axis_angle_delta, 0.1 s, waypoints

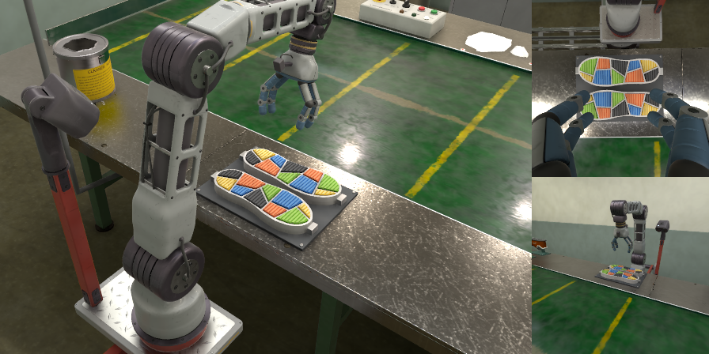R 714 -19 214, -33 0 -94, -1 100 0, 84, tips 19 -50 147, 18 49 147, -18 49 147, -18 -50 147. Camera -170 -614 879, 63 46 -62, 60 -80 2

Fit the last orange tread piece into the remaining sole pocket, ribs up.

position: 0.0 -0.3 0.4; rotation: -0.07 1.00 0.04 0.5; gripper: 11.8; thumb: 0.0 -1.8 0.0; index: 0.0 1.8 0.0; middle: 0.0 1.9 0.0; ring: 0.0 -1.8 0.0
